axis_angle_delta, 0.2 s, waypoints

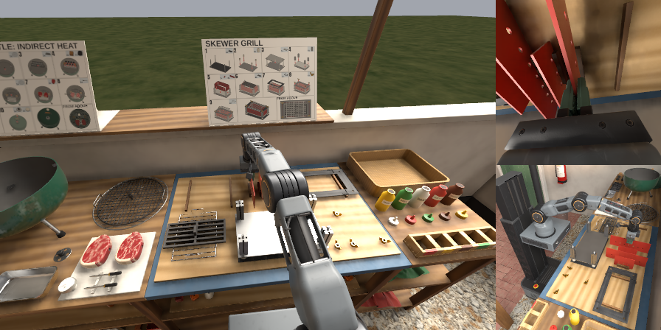R 677 84 112, -1 0 -100, -1 100 0, 3. Base. Camera 25 159 718, 77 -7 -63, -9 -100 0

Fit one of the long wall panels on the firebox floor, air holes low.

position: -1.6 -0.9 8.6; rotation: 0.01 0.00 -1.00 8.5; gripper: 0.0
base: 0.0 0.0 0.1
